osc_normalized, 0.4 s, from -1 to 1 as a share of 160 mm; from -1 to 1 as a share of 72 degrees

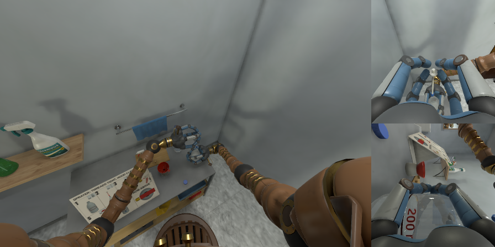R 579 -96 133, -16 99 1, 69 11 71, 4, tips 0 -18 174, 5 -4 173, -4 6 173, -20 2 171. L 589 -155 407, 29 -95 -14, -65 -30 70, 25, tips 0 21 176, 20 0 174, 3 -23 176, -26 3 176. Base. Camera 116 -12 1037, 67 -9 -73, -14 -99 0

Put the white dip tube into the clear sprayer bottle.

[0.000, 0.000, 0.000, 0.000, 0.000, 0.000, 1.00, 0.000, 0.000, 0.000, 0.000, 0.000, 0.000, 0.000, 0.000, 0.000, 0.000, 0.000, 0.000, -0.004, -0.021, -0.075, 0.022, 0.022, 0.001, 0.89, 0.000, 0.000, 0.000, 0.000, 0.000, 0.000, 0.000, 0.000, 0.000, 0.000, 0.000, 0.000, 0.000, 0.000, 0.000]
